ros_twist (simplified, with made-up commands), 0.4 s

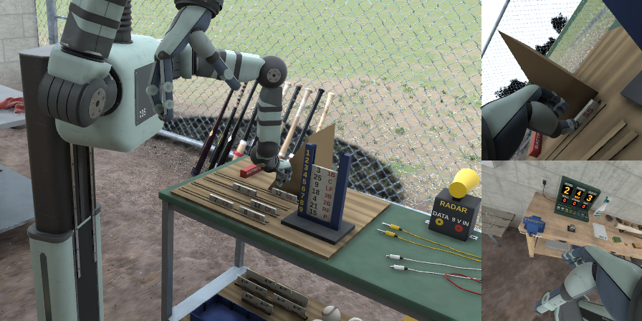R 399 -425 601, 48 -6 -88, -70 -63 -33, 81, tips 13 -10 103, 18 89 104, 3 90 105, -11 90 102. L 388 517 81, 7 29 -95, -36 -88 -30, 20, tips 13 -23 104, 17 -55 105, 3 -56 105, -10 -56 102. Base. Camera 599 -1021 766, -22 90 -37, 96 26 7

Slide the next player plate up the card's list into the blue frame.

right_twist: {linear: {x: 0.001, y: 0.001, z: 0.000}, angular: {x: 0.00, y: 0.00, z: 0.00}}
right_gripper: {position: 0.081}
right_thumb: {thumb_x: 0.000, thumb_y: 0.000, thumb_z: 0.000}
right_index: {index_x: 0.000, index_y: 0.000, index_z: 0.000}
right_middle: {middle_x: 0.000, middle_y: 0.000, middle_z: 0.000}
right_ring: {ring_x: 0.000, ring_y: 0.000, ring_z: 0.000}
left_twist: {linear: {x: -0.001, y: 0.012, z: -0.029}, angular: {x: 0.00, y: -0.01, z: 0.00}}
left_gripper: {position: 0.020}
left_thumb: {thumb_x: 0.000, thumb_y: 0.000, thumb_z: 0.000}
left_index: {index_x: 0.000, index_y: 0.000, index_z: 0.000}
left_middle: {middle_x: 0.000, middle_y: 0.000, middle_z: 0.000}
left_ring: {ring_x: 0.000, ring_y: 0.000, ring_z: 0.000}
cmd_vel: {linear: {x: 0.000, y: 0.000}, angular: {z: 0.000}}
